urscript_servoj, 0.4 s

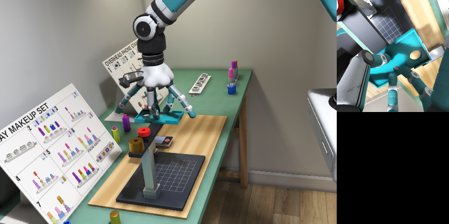R joints 12 24 104 0 51 87, 572 -110 225, 1 0 -100, -16 -99 0, 28, tips 0 -22 147, 112 -36 129, 13 18 147, -13 18 147, -111 -36 129. Torso joints 684. Base. Camera 343 847 670, 19 -89 -42, -98 -16 -10
servoj([0.2141, 0.4256, 1.8139, 0.0023, 0.8953, 1.5134])
rq_move(209)
set_thumb([0.000, -0.022, 0.147])
set_index([0.112, -0.036, 0.129])
set_middle([0.013, 0.018, 0.147])
set_ring([-0.013, 0.018, 0.147])
set_little([-0.111, -0.036, 0.129])
set_torso([0.684])
set_base([0.000, 0.000, 0.0000])

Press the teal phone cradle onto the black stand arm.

servoj([0.2112, 0.4140, 1.8239, -0.0054, 0.9078, 1.5203])
rq_move(207)
set_thumb([0.000, -0.024, 0.145])
set_index([0.112, -0.037, 0.129])
set_middle([0.014, 0.018, 0.145])
set_ring([-0.013, 0.017, 0.147])
set_little([-0.112, -0.037, 0.130])
set_base([0.000, 0.000, -0.0001])
